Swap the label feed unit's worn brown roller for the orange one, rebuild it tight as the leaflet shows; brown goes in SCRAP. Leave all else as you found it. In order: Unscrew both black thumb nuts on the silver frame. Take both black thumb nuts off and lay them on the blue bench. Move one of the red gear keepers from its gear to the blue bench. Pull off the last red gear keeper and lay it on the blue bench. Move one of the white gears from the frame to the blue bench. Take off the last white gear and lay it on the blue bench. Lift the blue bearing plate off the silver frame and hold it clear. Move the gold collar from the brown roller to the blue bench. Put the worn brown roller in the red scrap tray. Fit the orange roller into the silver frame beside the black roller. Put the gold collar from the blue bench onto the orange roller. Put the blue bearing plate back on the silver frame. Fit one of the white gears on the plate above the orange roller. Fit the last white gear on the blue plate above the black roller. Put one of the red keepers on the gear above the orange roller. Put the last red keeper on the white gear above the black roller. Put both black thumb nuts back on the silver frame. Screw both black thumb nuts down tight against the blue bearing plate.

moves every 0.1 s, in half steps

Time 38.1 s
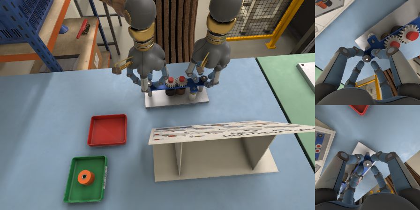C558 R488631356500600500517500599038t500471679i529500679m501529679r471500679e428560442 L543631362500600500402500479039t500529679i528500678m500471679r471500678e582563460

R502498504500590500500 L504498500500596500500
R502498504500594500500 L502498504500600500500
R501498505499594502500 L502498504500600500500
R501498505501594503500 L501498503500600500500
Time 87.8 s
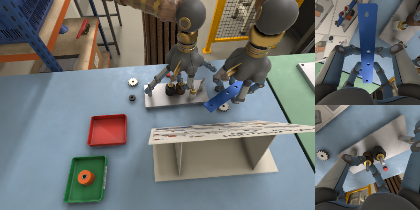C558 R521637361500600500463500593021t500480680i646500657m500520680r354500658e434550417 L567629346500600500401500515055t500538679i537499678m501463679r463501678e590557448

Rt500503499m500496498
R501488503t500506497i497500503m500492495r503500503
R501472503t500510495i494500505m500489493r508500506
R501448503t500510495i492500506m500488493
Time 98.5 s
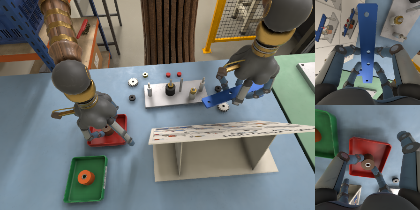C558 R449646316500600500552500586039t500472679i616500677m500530679r384500677e421540411 L567622338500600500410500544055t500538679i537499678m501463679r463501678e591552441

R502492504t500498500 L504446465500544500500
R502484504t500494499i507500497m500505499r493500496 L503446483500526500500
R500474504t500491500i518500490m500508500r483500491 L502444497e511482478
R499450502i520500489m500507500r481500489 L501446503
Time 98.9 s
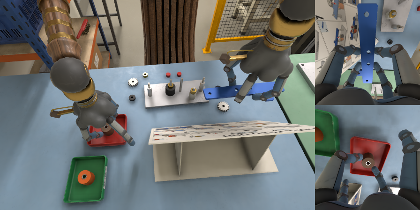C558 R449643316500600500552500586049t500466679i622500673m500534679r378500674e420540412 L568610333500600500422500562055t500538679i537499678m501463679r463501678e594548435

R499430495i520500487r483500489 L503446502
R493416473i514500490r488500491 L502446504
R485412447i509500493r489500491 L501448503
R475408417i505500496e508426416 L502448501
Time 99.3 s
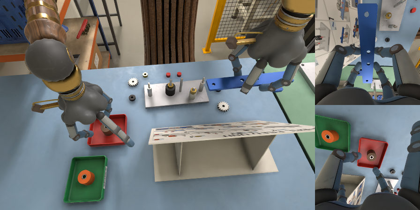C558 R447626309500600499552501586057t500462679i643500660m500538679r359500662e416534408 L568599333500600499421501562055t500538679i537499678m501463679r463501678e595546434

R471408396r495500496 L502448501
R468404390i501500499 L502448501
R471406401 L502450504
R477404426 L502454504
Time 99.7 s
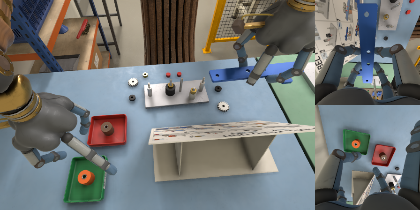C558 R440609289501600501552499586057t500462679i645500658m500538679r354500658e423515388 L568590333500600500421501562055t500538679i537499678m501463679r463501678e595544431

R485404451i502500498 L501466505
R493406477 L500480507
R498408496
R501414503e486464489
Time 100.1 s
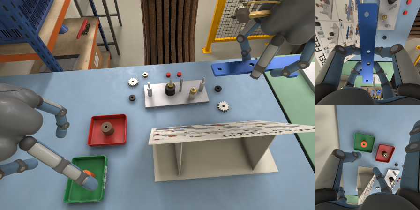C558 R437587279500600500552500586057t500462679i644500659m500538679r354500658e422506383 L568584333500600500421500562055t500538679i537499678m501463679r463501678e595544430

R500422504
R501442503
R502464504
hold
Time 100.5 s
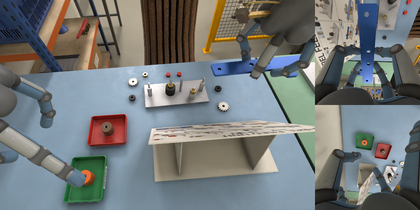C558 R437575278500600500552500586057t500462679i644500659m500538679r354500658e418501383 L568584333500600500421500562055t500538679i537499678m501463679r463501678e595543430

R502492504 L502496504500502500500t501490496i488509495m491513494r512491495
hold
hold
hold
hold
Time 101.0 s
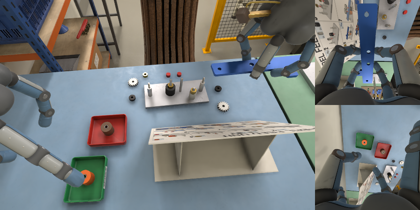C558 R437574278500600500552500586057t500462679i644500659m500538679r354500658e418501382 L568584333500600500422500562055t500538679i537499678m501463678r463501678e595543430

L501498503
R503498507 L501500503
hold
R501496505
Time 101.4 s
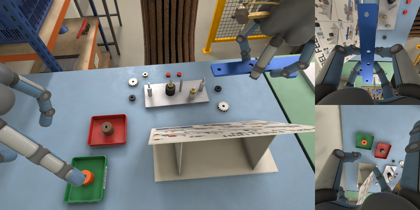C558 R437574279500600500552500586057t500462679i644500659m500538679r354500658e417501383 L567584333500600500422500562055t500538679i537499678m501463678r463501678e595543430

L502496504
hold
L503496507 B501500500
L502496513 B503500500
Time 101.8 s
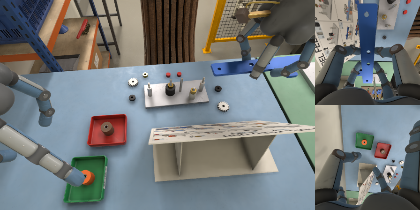C558 R437574279500600500552500586057t500462679i644500659m500538679r354500658e417501383 L568584333500600500422500562055t500538679i537499678m501463678r463501678e595544430

L500498519 B507499500
L500498523 B510498500
L500500523 B512498500
L498498522 B512498500
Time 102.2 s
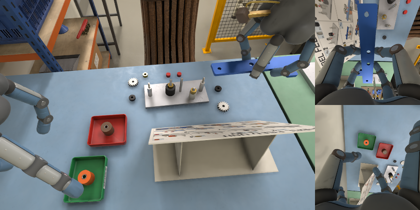C558 R438574274500600500552500586057t500462679i644500659m500538679r354500658e418501378 L568584333500600500422500562055t500538679i537499678m501463678r463501678e596546430

L501498522 B510498500
L502496520 B507499500
B504499500
hold
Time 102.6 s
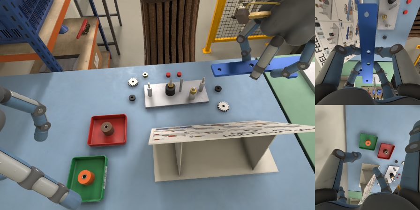C558 R438574271500600500552500586057t500462679i644500659m500538679r354500658e418501375 L568584333500600500422500563055t500538679i537499678m501463678r463501678e596548429

L501496505
hold
hold
hold
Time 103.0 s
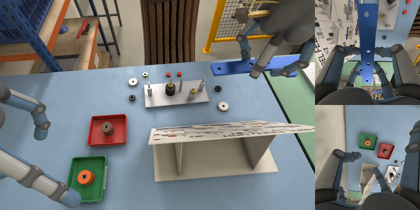C558 R438574271500600500552500586057t500462679i644500659m500538679r354500658e418501375 L568584333500600500422500562055t500538679i537499678m501463678r463501678e596548429

R502498504
R501504505e511502493 L502504504e500502493
R500514507e512512491 L501512505e500512493
R501524505e512522491 L501524505e500522493
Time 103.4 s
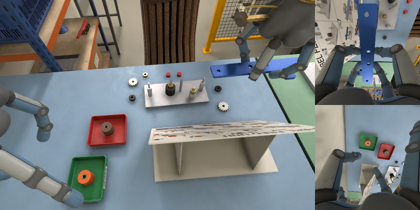C558 R438577272500600500552500586057t500462679i644500659m500538679r354500658e418503375 L568587333500600500422500562055t500538679i537499678m501463678r463501678e596550429

R502532504e515530490 L501532503e500530493
R501542503e515536490 L501542503e500536493
R502550504e517542491 L502550501e499538495
R502544504e514540492 L502546504e499538495
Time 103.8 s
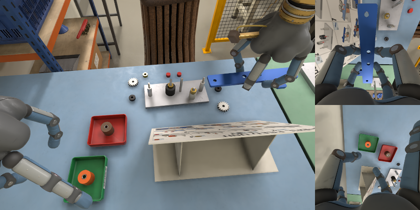C558 R438587271500600500552500586057t500462679i644500659m500538679r354500658e418511375 L568597333500600500422500562055t500538679i537499678m501463678r463501678e596558429

R502540504e512538491 L502540504e499538495
R500536504e512536491 L502538504e500538493
R501538505e512538491 L501538505e500536493
R501538505e514538492 L501540503e500536493
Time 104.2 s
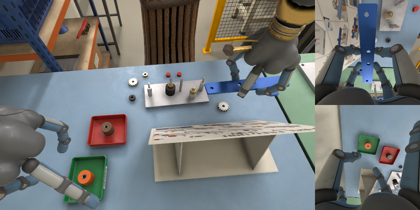C558 R438596271500600500552500586057t500462679i644500659m500538679r354500658e418521375 L568606333500600500422500562055t500538679i537499678m501463678r463501678e596568429

R502538504e512536491 L501538503e500534493
R502538504e512534491 L502538504e500534493
R501536503e512534491 L502536504e500534493
R501534505e512536491 L502534504e500534493
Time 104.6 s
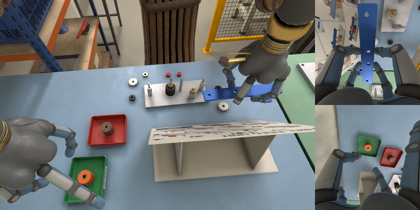C558 R438605271500600500552500586057t500462679i644500659m500538679r354500658e418530375 L568616333500600500422500562055t500538679i537499678m501463678r463501678e596577429

R502534504e512536491 L501534503e500534493
R502538504e512536491 L501538503e500534493
R502536504e512534491 L501536503e500534493
R501534503e512534491 L503534502e500534493
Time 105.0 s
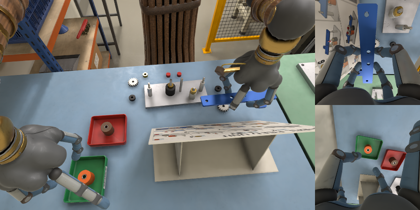C558 R438614271500600500552500586057t500462679i644500659m500538679r354500658e419538375 L568624333500600500422500562055t500538679i537499678m501463678r463501678e596585429

R500536504e512536491 L502536504e500536493
R501538505e511538493 L501538503e500536493
R502538504e511536493 L501538503e500536493
R502536504e512536491 L501538503e500536493
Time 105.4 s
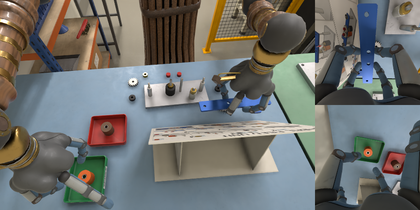C558 R438623271500600500552500586057t500462679i644500659m500538679r354500658e418547375 L568633333500600500422500562055t500538679i537499678m501463678r463501678e596594429

R502534504e512536491 L502536504e500536493
R502530504e510534492 L502528504e501534491
R501520503e508526491 L501518503e500526488
R501508503e510512492 L502508501e499512490
